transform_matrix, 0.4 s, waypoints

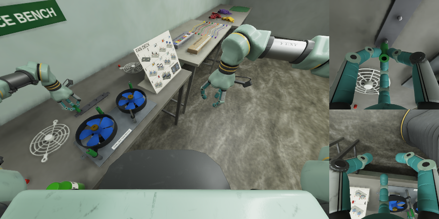R 461 -223 208, 0 0 -100, -59 81 0, 50, tips 0 -33 147, 29 17 147, -29 16 147. L 530 552 66, 0 0 -100, 42 -91 0, 14, tips 0 16 146, 13 -7 146, -13 -7 145. Base. Head 0 52. Camera 102 2 583, 62 0 -79, 0 -100 0
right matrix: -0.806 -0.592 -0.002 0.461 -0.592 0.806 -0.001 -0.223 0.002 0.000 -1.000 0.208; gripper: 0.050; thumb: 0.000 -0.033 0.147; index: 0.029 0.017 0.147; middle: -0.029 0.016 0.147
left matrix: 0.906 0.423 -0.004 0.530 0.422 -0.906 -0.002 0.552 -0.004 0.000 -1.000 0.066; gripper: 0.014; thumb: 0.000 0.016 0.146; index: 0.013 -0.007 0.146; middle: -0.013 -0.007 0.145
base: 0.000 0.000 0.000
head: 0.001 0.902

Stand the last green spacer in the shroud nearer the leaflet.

right matrix: -0.806 -0.592 -0.001 0.461 -0.592 0.806 -0.001 -0.223 0.001 0.000 -1.000 0.208; thumb: 0.000 -0.034 0.147; middle: -0.028 0.016 0.147
left matrix: 0.884 0.468 0.004 0.511 0.468 -0.884 -0.002 0.463 0.002 0.004 -1.000 0.173; gripper: 0.000; thumb: 0.000 0.006 0.141; index: -0.001 0.001 0.138; middle: 0.001 0.000 0.138
